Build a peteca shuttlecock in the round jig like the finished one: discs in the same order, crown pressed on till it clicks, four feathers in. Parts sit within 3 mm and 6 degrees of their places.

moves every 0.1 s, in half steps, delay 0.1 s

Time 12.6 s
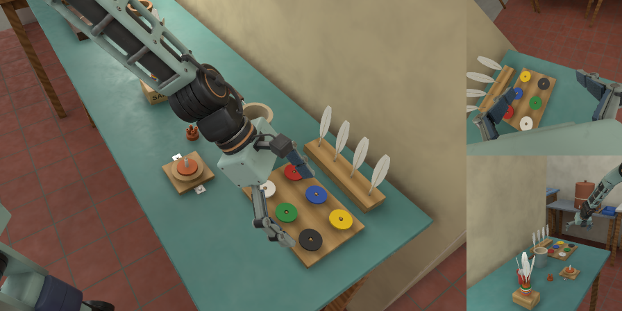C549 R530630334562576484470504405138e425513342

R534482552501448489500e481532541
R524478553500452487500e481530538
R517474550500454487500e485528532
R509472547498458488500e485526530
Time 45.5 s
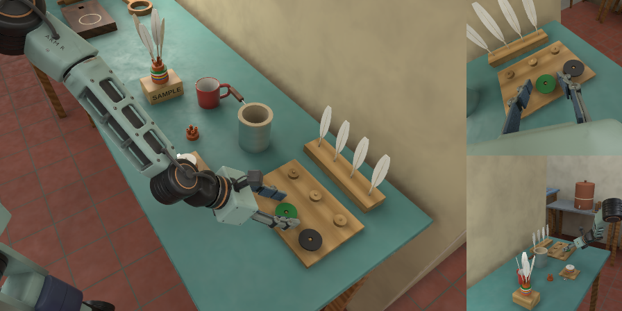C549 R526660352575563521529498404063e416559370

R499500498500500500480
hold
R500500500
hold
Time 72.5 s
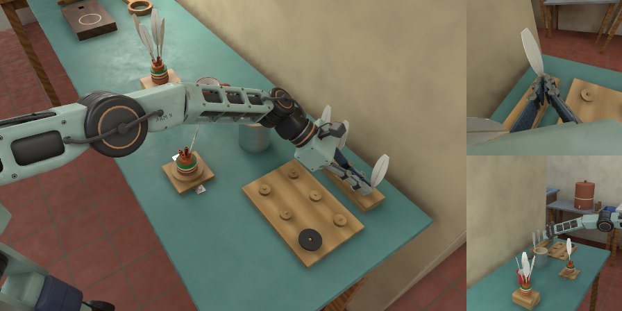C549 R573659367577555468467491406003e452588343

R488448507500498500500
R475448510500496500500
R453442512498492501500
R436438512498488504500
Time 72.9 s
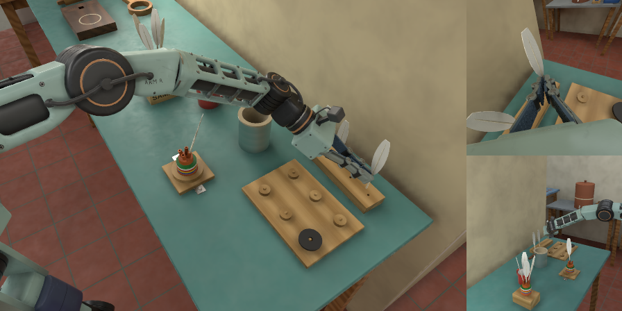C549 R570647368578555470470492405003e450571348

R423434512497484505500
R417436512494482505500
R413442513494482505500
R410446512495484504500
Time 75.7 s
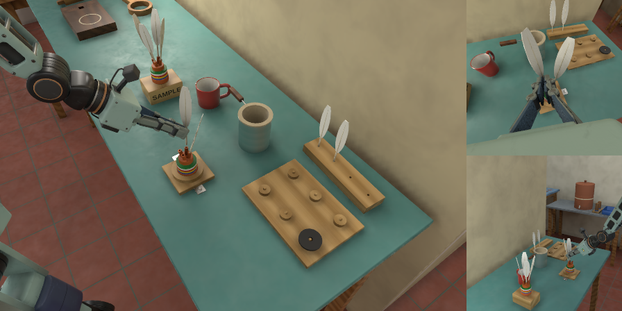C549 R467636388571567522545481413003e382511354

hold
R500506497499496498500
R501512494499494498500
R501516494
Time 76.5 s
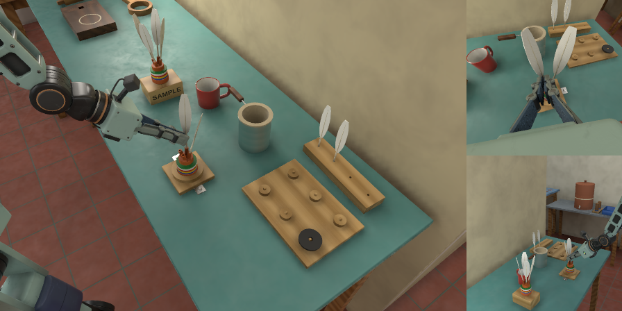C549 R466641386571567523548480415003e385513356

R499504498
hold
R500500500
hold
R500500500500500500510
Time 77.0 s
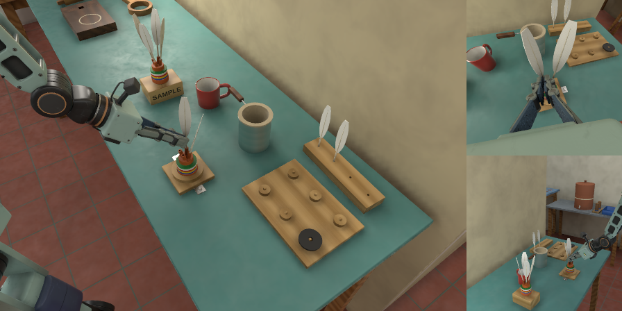C549 R466642386571567524548480415003e386514357

R500500500500500500507
hold
hold
hold
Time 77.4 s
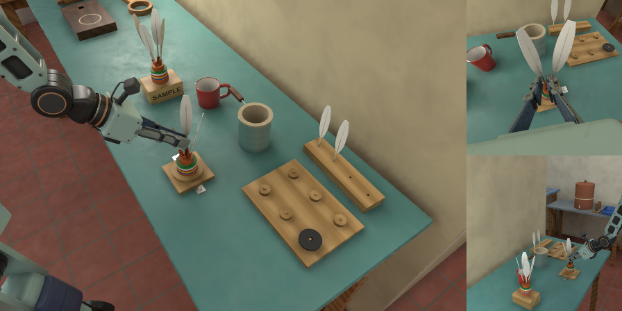C549 R466642386571567523548480415013e386515357

hold
R481490492
R466474486500500500508
R474442487501500502500e470450455
R499412493e475434433
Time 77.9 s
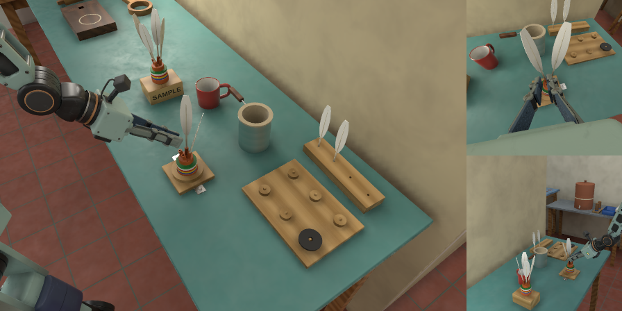C549 R462638384570567524548480415015e383512354

R520396497501500504500e482430420
R534394501502500506500e485440423
R556406509502500506500
R575428514501500504500
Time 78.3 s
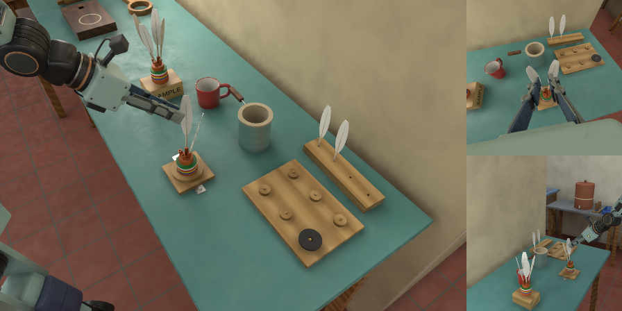C549 R467617384568569525549483414021e379497338

R594460522501500504500
R605488526501500504500
R611512527501500504500
R606526528502500503500
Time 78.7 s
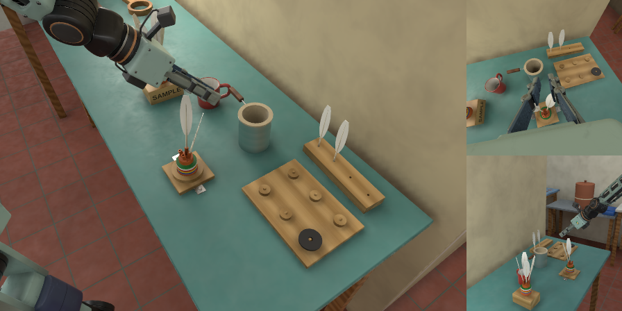C549 R487610388565572525549486414021e384498340

R604534528502500503500
R601542527502500503500
R595554524502500506500
R589564519504500505500
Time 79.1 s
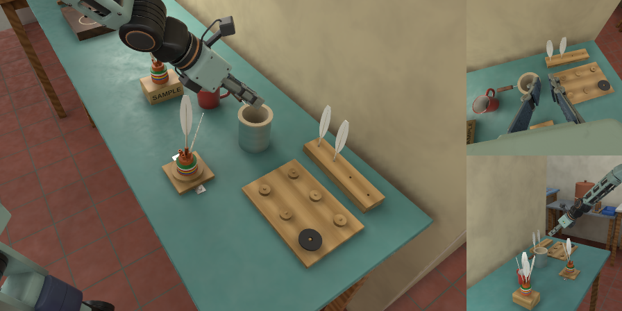C549 R510618393563574526550488414021e404507347

R584574515504498505500
R580580514
R574586510502500503500
R569590509504500505500
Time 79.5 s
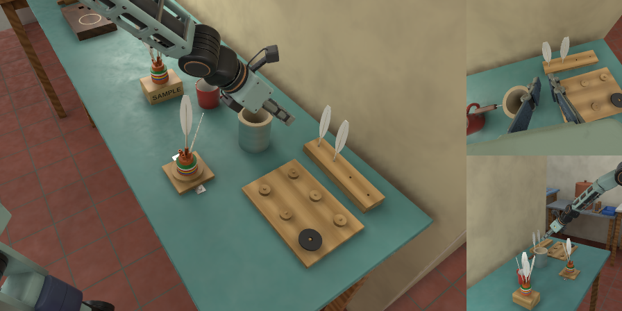C549 R528634396560575527551491414021e424520349

R567588508504500505500
R566584509502500503500
R553564512502500503500
R536542513
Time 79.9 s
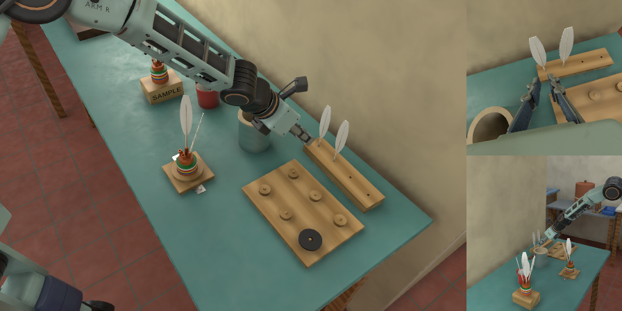C549 R542651398557577528551493414021e438540351

R519520508
hold
hold
hold
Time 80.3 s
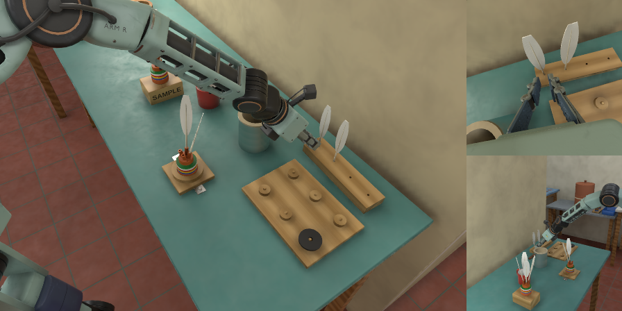C549 R545655399557577529551494414021e441549353

hold
R509510505500500497494
R519518511
R521520511
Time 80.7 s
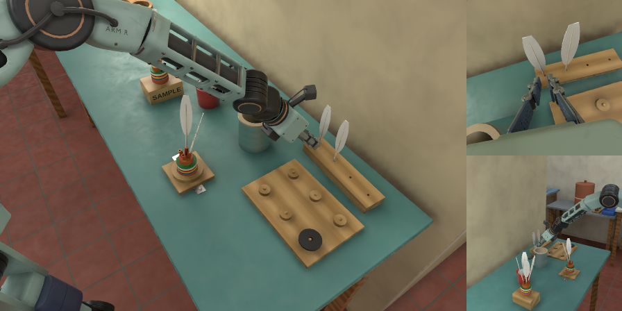C549 R547656400558576529551494414015e441550353

R519512511
R511506507
hold
hold
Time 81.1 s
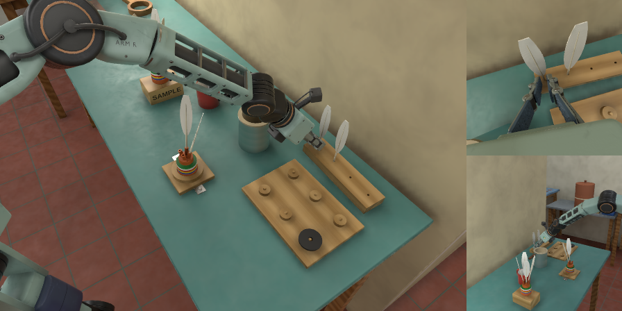C549 R550659401558576529551494414015e442557354

R500500500499500498485
hold
R500500500500500500500
hold
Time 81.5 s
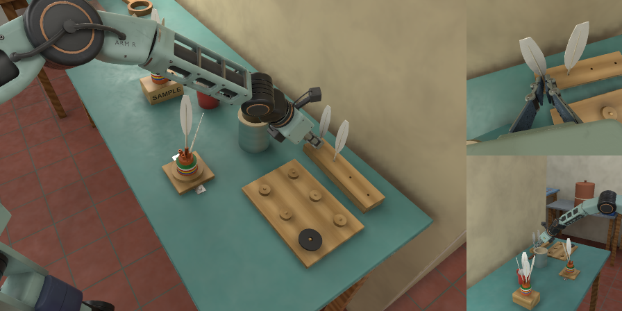C549 R550659402558576528551493414004e441558354

hold
hold
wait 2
R501480502
R498460501e496466495
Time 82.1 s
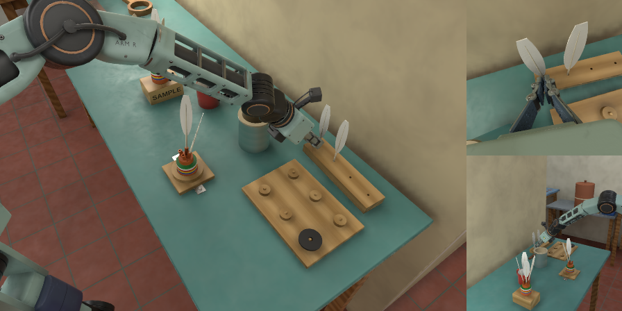C549 R550659401558576528551493414003e441557354

R482452494502494499500e507430474
R466462483504490499500
R459474481504488499500
R461486480503488500500
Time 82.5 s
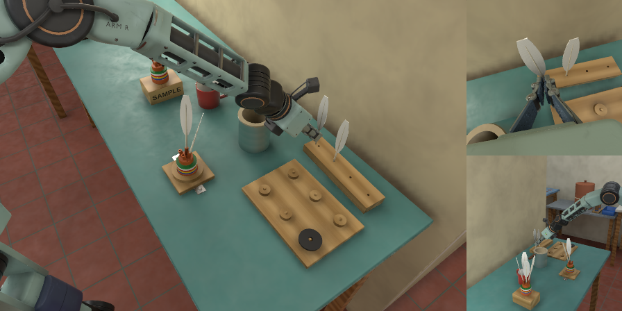C549 R546650400558575532554494416003e443544348

R461490480503486500500e566454387
R464486480504486499500e563470384
R461484480504486499500e551480391
R441486470506480501500
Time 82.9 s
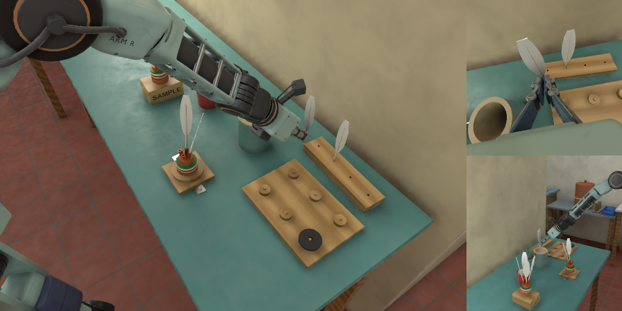C549 R538648396556574538561495421003e455533326

R421480458509474498500
R409474450512470498500e541502332
R406478449512470498500e529518334
R404480446509472498500e519532337
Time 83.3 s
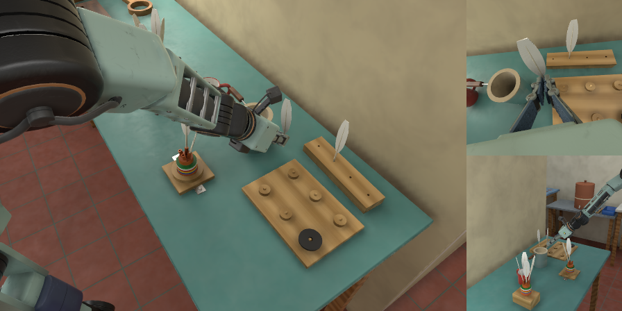C549 R521643388549571551574497433003e463530296

R404480443509472498500e505540343
R404482443509472498500e493546353
R403484445509474498500e481552360
R397488454509472498500e475556375
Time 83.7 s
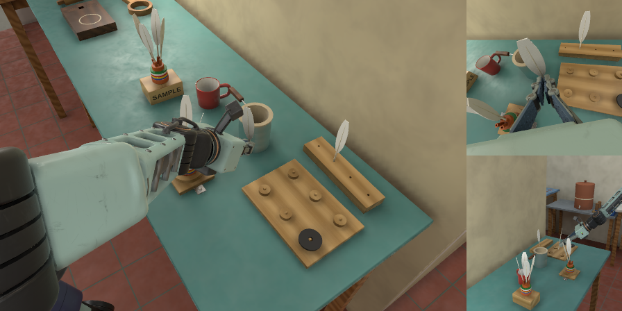C549 R500638377539566564586498449003e464537263

R392492463510468500500e470560391
R392496483510468500500e475564413
R394502502510468500500e484570441
R424512517506478501500e499566473
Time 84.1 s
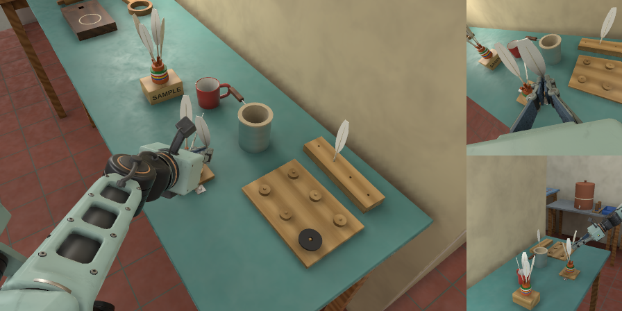C549 R478635369525561575595499469003e458550240

R460518524503488500500e509558495
R484518518501494502500e509538505
R493510508e504522505
Re500510500
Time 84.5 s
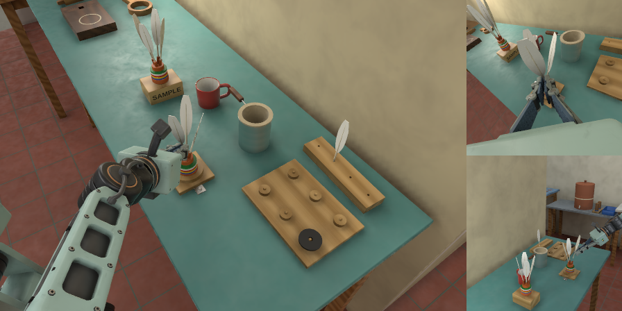C549 R467638373517558580598499480003e458562237

R500500500
hold
hold
R494502502
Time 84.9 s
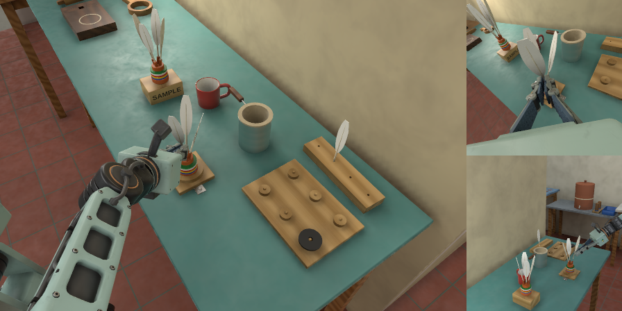C549 R467638373516558580598500480003e458563236

R488504507503498500500e499530496
R489504506e498530494
Re497522492
hold
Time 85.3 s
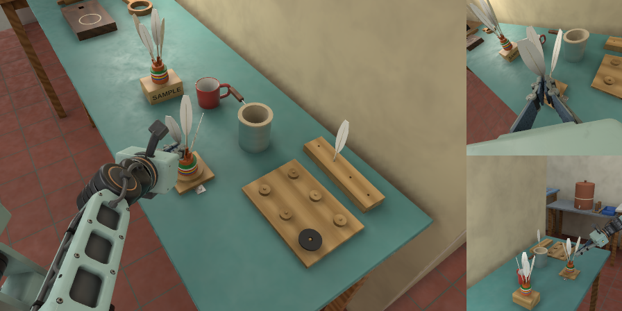C549 R465638374516557581598500481003e458567236

hold
hold
hold
R500506503
R501512504e501522502
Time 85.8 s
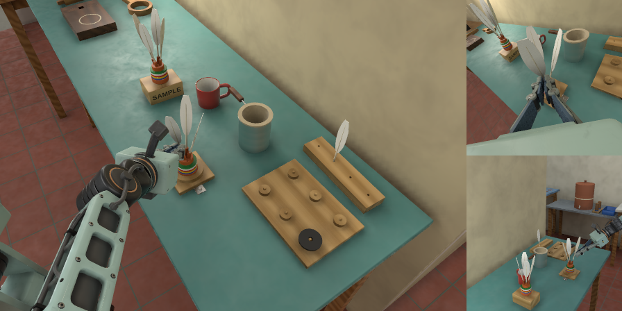C549 R465639374516557581598500481003e458568235

R501518504e499534498
R500518503e499530498
R500520503e500524500
R502518503e500524503
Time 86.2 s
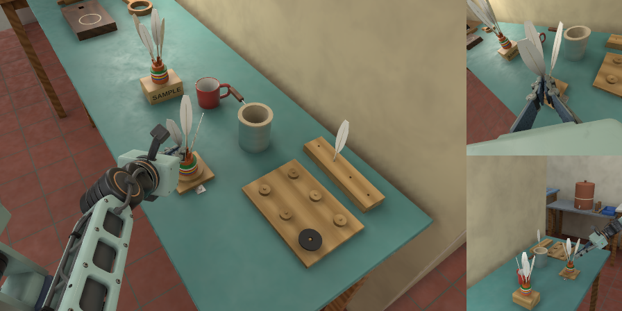C549 R465642375516557581598500481003e458574235

R502512503
hold
hold
hold
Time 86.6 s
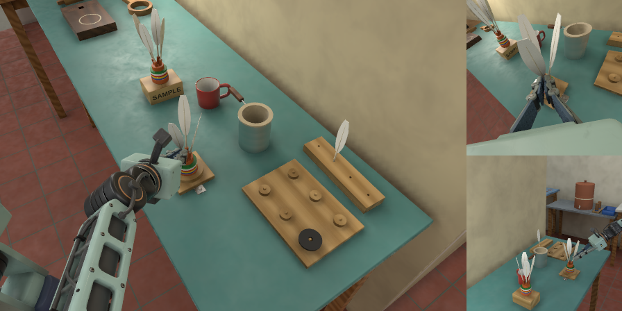C549 R466644376516557581598500481003e458577236

hold
R499500498500500500510
R499500498500500500507
R500500500
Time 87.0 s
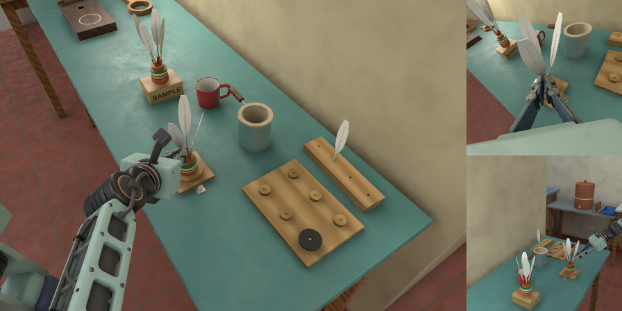C549 R465644376516557581598500481007e458577235

hold
hold
hold
R498492481
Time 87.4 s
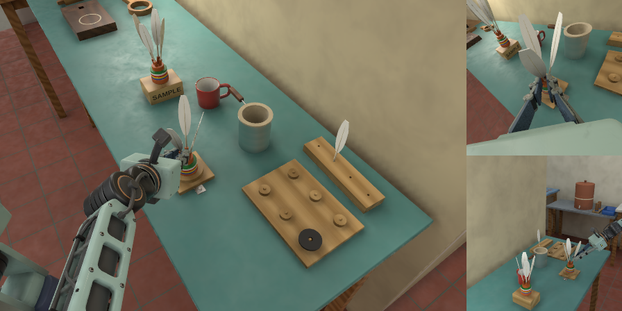C549 R465644376516557581598500481013e458577235

R500482462500500500508
R527482450497506500500
R563488450494514502500
R591496464491522505500
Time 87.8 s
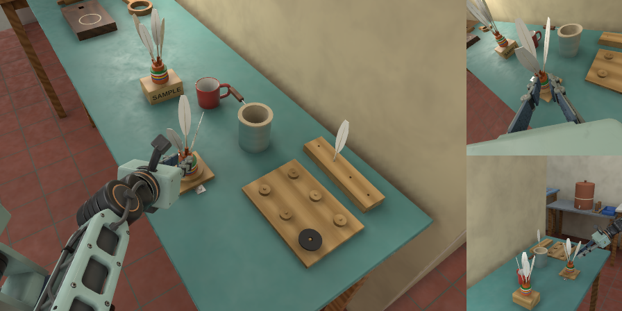C549 R469641367518558579597500478021e454571230

R603502479490526503500
R606508498490526503500e524484537
R607512512490524503500e533488548
R604514522491522502500e536492558
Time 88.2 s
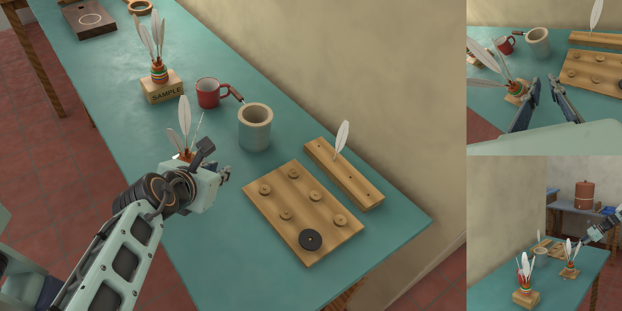C549 R491642364530564570592501460021e456562234

R602514529491520502500e537496565
R599516531491522502500e536502571
R600516533491524502500e535502580
R599518534491524502500e531502580
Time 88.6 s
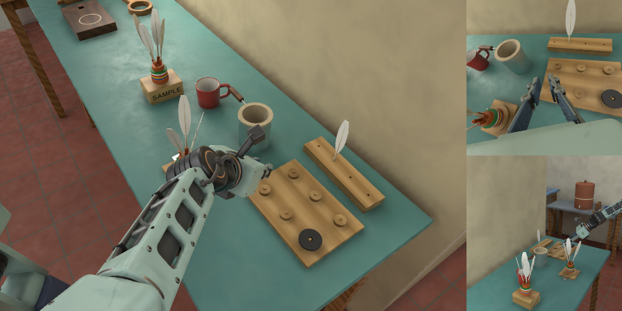C549 R513646370539570561585499447021e465560248

R600518533491524502500e527502586
R600522533491524502500e525512593
R599522534490522503500e520516596
R594524532490522503500e515522596
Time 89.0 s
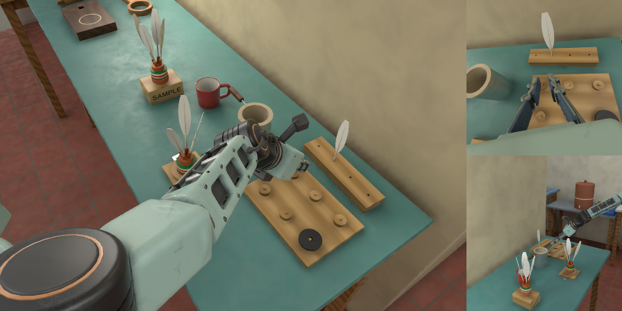C549 R536649377546574549574497433021e471560267

R588524530491522502500e509530592
R564524526496514501500e506536572
R539524520
R519516511
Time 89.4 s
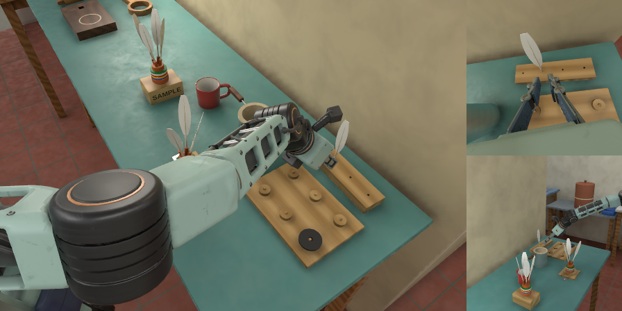C549 R552654383550577539566496425021e474566286

hold
hold
hold
R502500499
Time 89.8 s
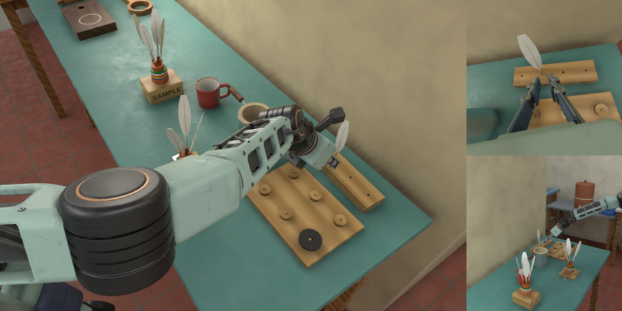C549 R554655384550577539566495425021e474568289

R501502502
R505508509
R506514518497502500494
R511514520
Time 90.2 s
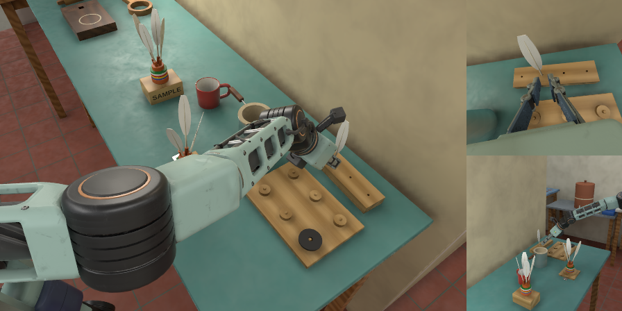C549 R554656385550577539566495425021e474569290

R511510517
R511508511
R511508511
hold
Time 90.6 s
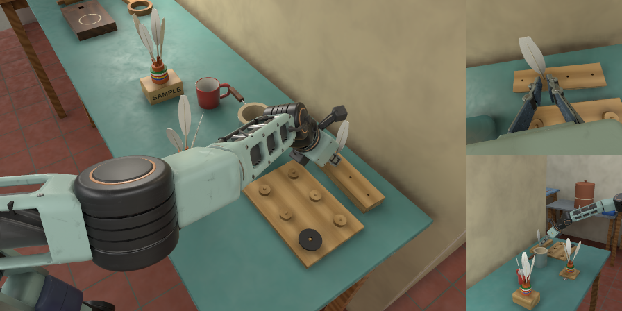C549 R557659389551577538565494424015e473572295

hold
hold
R500500500500500500485
hold
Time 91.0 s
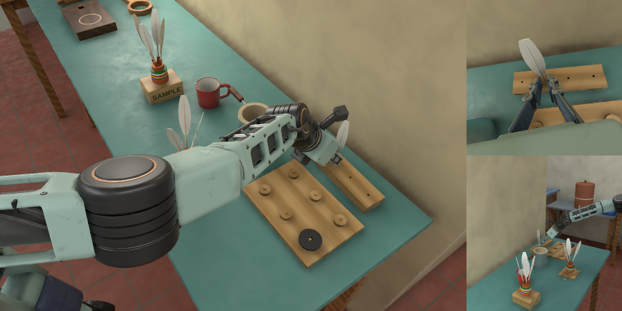C549 R557659389551577538565494424015e473573297

hold
hold
hold
hold
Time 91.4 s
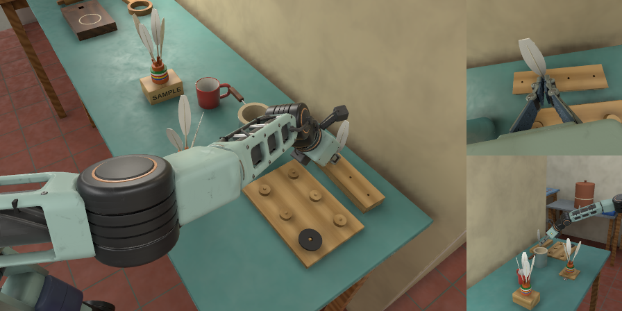C549 R557659389551577538565494424003e473573297

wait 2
R501480502
R500460503
R490446503502502499500e503468488
R474446503502504499500e500458477
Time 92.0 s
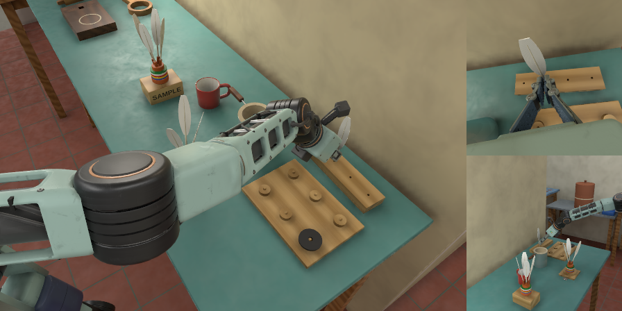C549 R558655390551577538565494424003e473570296

R452436500502510496500e499436476
R430430499502516496500e493422475
R419428498503520495500e489424480
R416432497503520495500e487434487
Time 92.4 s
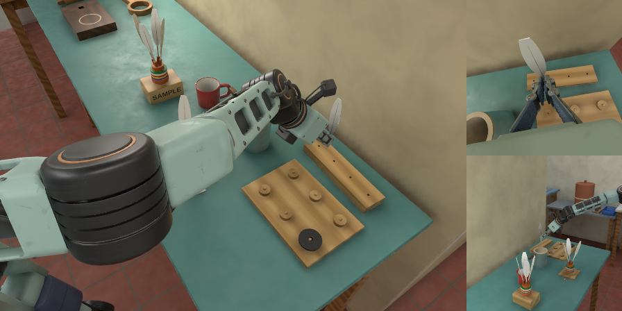C549 R548641390556575535559494420003e473557291

R412436498501520494500e486442496
R406442498501520494500e485446504
R405448499502520496500e484450512
R405452499502518496500e482454516
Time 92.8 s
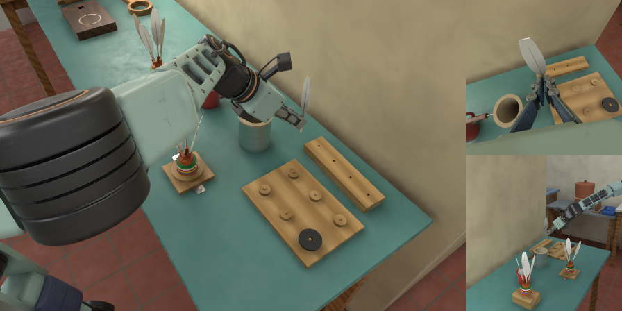C549 R529627389564571528547493412003e470544289

R400452500502516496500e482458522
R400454500502516496500e480460529
R400458500500516497500e479462537
R400460500500516497500e478466543
